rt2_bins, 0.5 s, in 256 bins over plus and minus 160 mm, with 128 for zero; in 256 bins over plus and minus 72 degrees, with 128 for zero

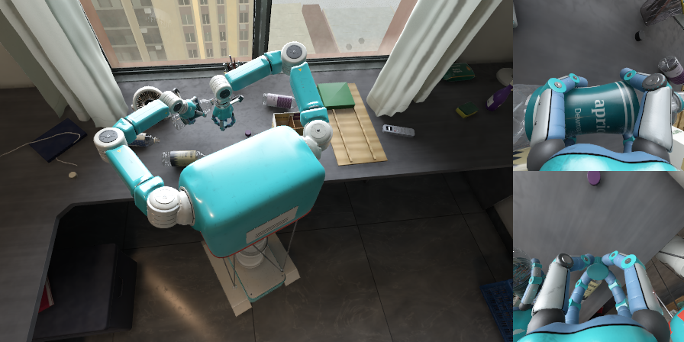R 387 -72 944, 0 0 -100, -79 61 -1, 23, tips 0 -17 122, 16 0 122, 0 20 123, -20 0 123. L 551 -1 888, 28 -48 -83, 57 -62 55, 66, tips 0 47 122, 29 0 121, 0 -33 122, -44 0 123. Base. Camera -357 232 1930, 42 -27 -87, -49 -87 4

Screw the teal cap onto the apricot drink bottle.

0 131 173 197 128 128 186 237 128 128 128 128 128 128 128 128 128 128 128 128 94 138 149 79 131 131 151 128 128 128 129 128 129 128 127 128 128 128 128 128 128 128
